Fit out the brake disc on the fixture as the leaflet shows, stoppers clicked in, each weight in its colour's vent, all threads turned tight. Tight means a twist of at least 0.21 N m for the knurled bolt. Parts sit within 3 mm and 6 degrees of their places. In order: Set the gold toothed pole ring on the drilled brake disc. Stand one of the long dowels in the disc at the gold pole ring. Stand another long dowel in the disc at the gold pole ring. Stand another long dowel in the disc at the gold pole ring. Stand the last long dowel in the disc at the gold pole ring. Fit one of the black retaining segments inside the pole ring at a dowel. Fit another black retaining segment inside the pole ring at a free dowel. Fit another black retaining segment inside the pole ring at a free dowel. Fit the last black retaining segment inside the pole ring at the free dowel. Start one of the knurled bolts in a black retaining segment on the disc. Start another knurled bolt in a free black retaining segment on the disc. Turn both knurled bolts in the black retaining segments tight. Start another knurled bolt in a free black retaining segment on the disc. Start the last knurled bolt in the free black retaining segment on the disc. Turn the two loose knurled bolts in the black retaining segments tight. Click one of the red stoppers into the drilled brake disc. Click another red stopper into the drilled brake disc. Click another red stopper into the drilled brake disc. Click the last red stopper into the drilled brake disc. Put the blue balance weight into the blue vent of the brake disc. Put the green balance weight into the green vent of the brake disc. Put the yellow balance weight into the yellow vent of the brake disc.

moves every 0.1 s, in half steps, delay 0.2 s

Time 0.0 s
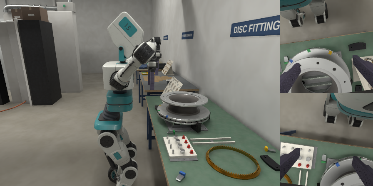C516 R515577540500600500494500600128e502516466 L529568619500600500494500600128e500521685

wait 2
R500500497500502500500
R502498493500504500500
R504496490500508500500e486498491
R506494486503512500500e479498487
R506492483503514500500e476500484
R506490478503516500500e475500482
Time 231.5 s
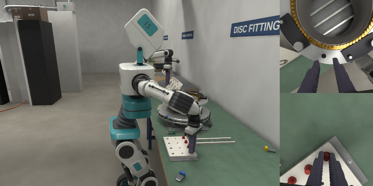C516 R574662477500600500433500426013e539562418 L556593624500600500464500407032e504539676

R485424542499490501500
R480424569499484501500
R477428589499482501500
R479432597500482500500e578458558
R483436601501484501500e580452573
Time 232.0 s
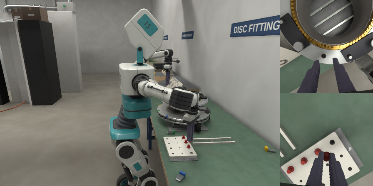C516 R571641489501600500440500420013e546556422 L556593624500600500464500407032e504539676

R486438604501484501500e577452584
R486440607501484501500e570452591
R483442607501484501500
R480444607501482501500
R478444607503480500500
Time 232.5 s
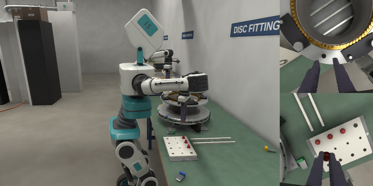C516 R566623517500600499454499411013e566542447 L556593624500600500464500407032e504539676

R473444605503478500500
R471446605503474500500
R471454605501470501500
R478468607501470501500e505478606
R488484600503470500500
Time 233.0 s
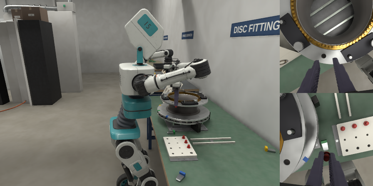C516 R558608547500600499475499403013e574533478 L556593624500600500464500407032e504539676

R500502575501476499500
R510514548501486499500
R511512523503494500500
hold
hold
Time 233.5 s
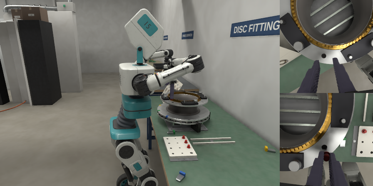C516 R557606567500600499495499400013e574533495 L556593624500600500464500407032e504539676

hold
R508512500
R516522499
R511522497
R504518499
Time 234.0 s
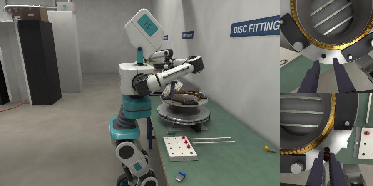C516 R558608568500600500496500400013e575535495 L556593624500600500464500407032e504539676

R500516500
R499516501
R500518500
R500520500
R501528499
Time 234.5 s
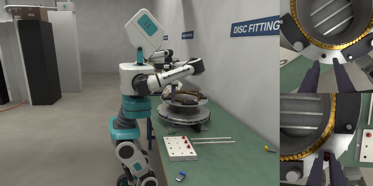C516 R559613568500600500496500400013e575537495 L556593624500600500464500407032e504539676

R501534499
R501534499
hold
hold
R500522500
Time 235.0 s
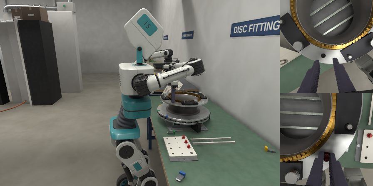C516 R559614568500600500496500400013e575537495 L556593623500600500464500407032e504539676

R500512500
R500502500
R500494500
R500492500
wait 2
R500492500500500500519
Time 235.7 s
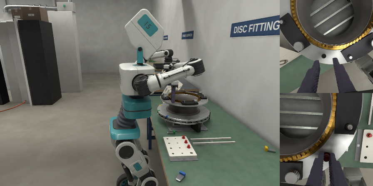C516 R559614568500600500496500400013e575537495 L556593624500600500464500407032e504540676

hold
hold
hold
hold
hold
R499488499
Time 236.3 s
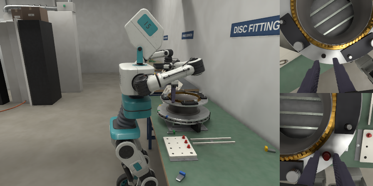C516 R559612568500600500496500400032e575536495 L556593624500600500464500407032e504539676

R500464497
R503450477
R509454439
R511474407
R507502388
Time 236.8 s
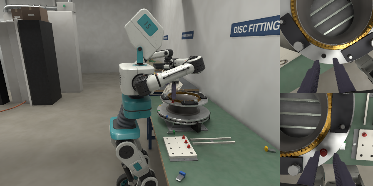C516 R560604564500600500496500400032e574533492 L556593624500600500464500407032e504539676

R504530386
R503556393
R508572401
R515580406
R521580409
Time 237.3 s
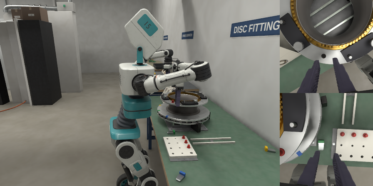C516 R562613532500600501496501400032e571540457 L556593624500600500464500407032e504540676

R523580411e460546417
R526580412e452542424
R528580413e447544427
R525580416e446542438
R523576420e449534449
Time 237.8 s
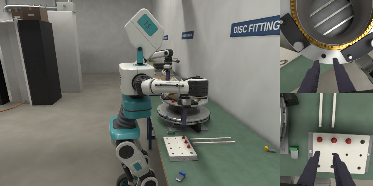C516 R568633509500600500496500400032e562552437 L556593624500600500464500407032e504539676

R517564434
R511546454
R508526473
R503510489
hold
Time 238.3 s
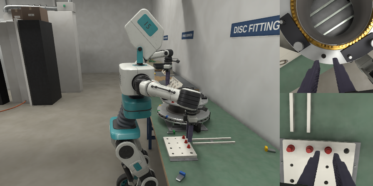C516 R573651491500600500496500400032e548561424 L556593624500600500464500407032e504540676

hold
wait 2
R499522501
R499542501
R499548501
R499542501
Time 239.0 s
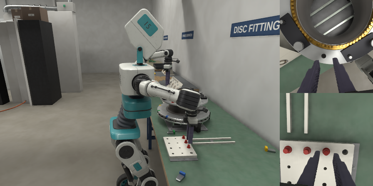C516 R573655491500600500496500400032e549563425 L556593624500600500464500407032e504540676

R500524500
hold
hold
R500500500500500500468
hold
hold
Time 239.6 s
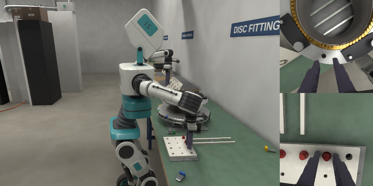C516 R573662491500600500496500400032e551565426 L556593624500600500464500407032e504540676

hold
hold
hold
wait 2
R500476500
R501454501
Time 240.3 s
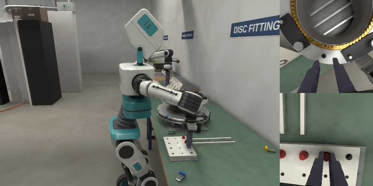C516 R573662491500600500496500400013e551565426 L556593624500600500464500407032e504540676

R512440513
R528434526e521470519
R546434545
R559438562
R565442571
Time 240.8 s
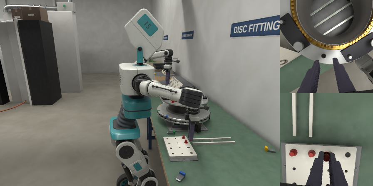C516 R579646497500600500496500400013e554558429 L556593624500600500464500407032e504539676

R563442572
R559440574
R556438576
R552436578e538466577
R549436578e532464580
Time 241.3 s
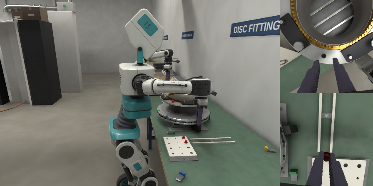C516 R596629517500600500496500400013e569551448 L556593624500600500464500407032e504539676

R543432577
R538430577
R535430580
R532434583
R530452593
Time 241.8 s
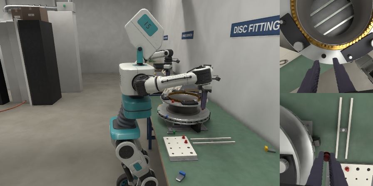C516 R607611537499600500496500400013e575544467 L556593624500600500464500407032e504539676

R529474600
R525500598
R521518588
R517522564
R512520541
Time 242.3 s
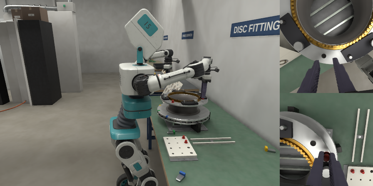C516 R614603563499600499496499400013e576541496 L556593624500600500464500407032e504539676

R507512519
R501504504
hold
R501500499
hold
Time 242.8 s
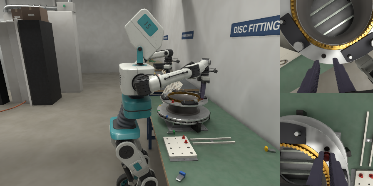C516 R615607571500600500496500400013e575544509 L556593624500600500464500407032e504539676

R503502500
R508512500
R514522500
R511522500
R506516500
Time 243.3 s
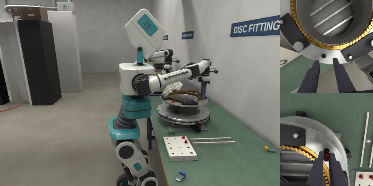C516 R617608571500600500496500400013e575545509 L556593624500600500464500407032e504540676

R500514500
R500516500
R500520500
R503524500
R503526500
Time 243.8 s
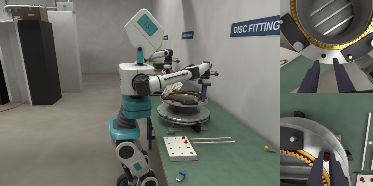C516 R618613571500600500496500400013e575548510 L556593624500600500464500407032e504539676

R503532500
R503534500
R503532500
hold
hold
R503522500
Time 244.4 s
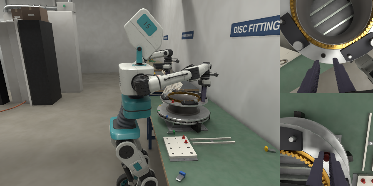C516 R618614571500600500496500400013e575548509 L556593623500600500464500407032e504539676

R503512500
R503502500
R503494500
R503492500
hold
hold
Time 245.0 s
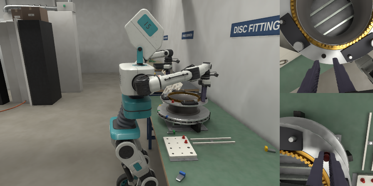C516 R618614571500600500496500400013e575548509 L556593624500600500464500407032e504540676

R503492500499500499519
hold
R503492500501500499500
hold
hold
hold
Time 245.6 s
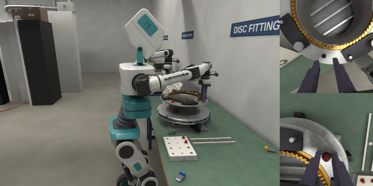C516 R618613571501600500496500400032e575548509 L556593624500600500464500407032e504539676

R499488501
R500466500
R496452482500508500500
R491452450500524500500
R486466419499538501509
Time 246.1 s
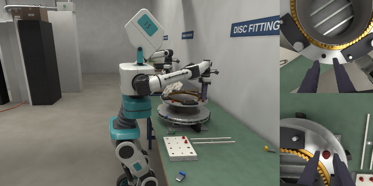C516 R618606570501600500494500400032e575544508 L556593624500600500464500407032e504539676

R481484399499550501500
R476502393500556500500
R471518392501558501500e492490378
R471532395500558503500
R471544397498556504500
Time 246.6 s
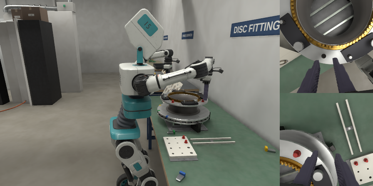C516 R613602546502600500454501411041e577539484 L556593624500600500464500407032e504540676

R473552402500552503500
R474556403499548501500
R474558403499546501500
R474558406499544501500
R475558407499542501500
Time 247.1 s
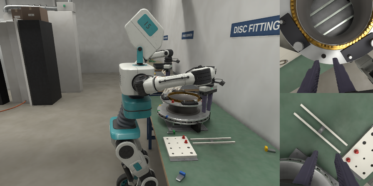C516 R605617516501600500414501449041e568544450 L556593624500600500464500407032e504540676

R475558407499540501500
R475556405500542500500
R474556406500544500500e442522436
R471556406499546501500
R471552406499548501500
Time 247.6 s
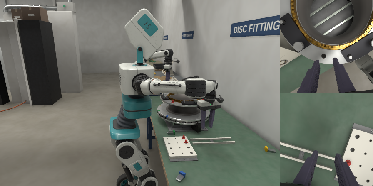C516 R598633489501600500401501488041e554552430 L556593624500600500464500407032e504540676

R471550409500550500500
R469546416500548500500
R473536431500540500500
R481526451499530501500
R489514471499518501500
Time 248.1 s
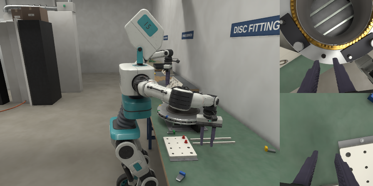C516 R590646466500600501406500533041e536559416 L556593623500600500464500407032e504540676

R496506487
R499502499500502500500
hold
hold
B499500495
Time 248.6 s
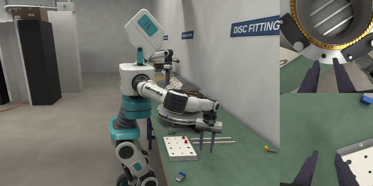C516 R588649462500600500409500541041e533560415 L556593624500600500464500407032e504540676

B495500482
B489500465
R499500496 L499498496 B485501450
B483501442
B483501443
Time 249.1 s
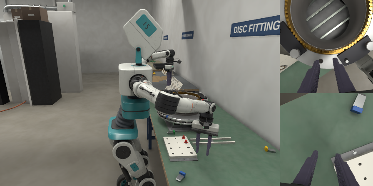C516 R576649451500600500413500550041e516560410 L560593615500600500455500411032e513540672

B485501451
B489500465
B495500482
R501500501 L501502501
R503500503 L501502504
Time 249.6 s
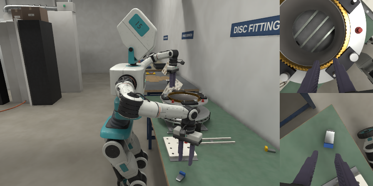C516 R553648436500600500422500563041e488560405 L563592600500600500441500419032e526540665

hold
hold
hold
hold
L505506476500494500500
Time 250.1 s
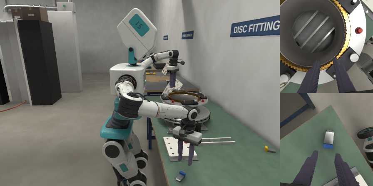C516 R553648436500600500422500563041e488560405 L563593601500600500441500419032e526540665

L510512446500488500500
L512516417500486500500
L510516394500484500500e564468428
L504514383500484500500e564464414
L500514378499488499500e560470404
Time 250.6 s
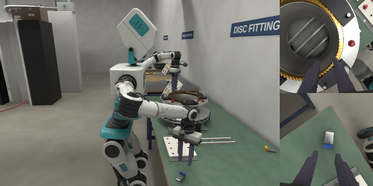C516 R553648436500600500422500563041e488560405 L565596584500600500450500413032e538535653

L497518378499490499500e555478401
L496524380497492500500e548486399
L497538384497494500500e543500398
L498554391499494499500e539514399
L505572401499492499500e532524406
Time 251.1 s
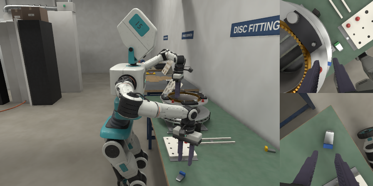C516 R553648436500600500422500563041e488560405 L565603550499600501459501409032e553530624

L511586413497490500500
L515592420496488498500
L517596425497486497500
L519596427499484499500e510554418
L520596426499484499500e503556417
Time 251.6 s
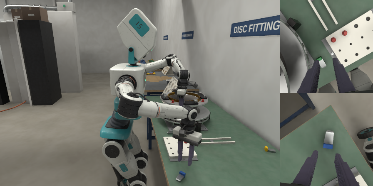C516 R553648436500600500422500563041e488560405 L567623528499600500467500406032e560538603

L519590427497482497500e498560422
L519580433497482497500e490556426
L515560447499486499500
L512538464499488499500
L509520483
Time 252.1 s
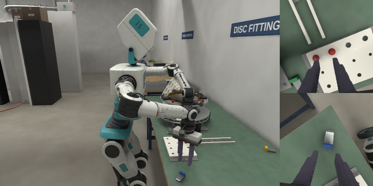C516 R553649436500600500422500563041e488561405 L571648509499600501482500402032e560554580

L504506496
hold
hold
hold
hold
L501514499
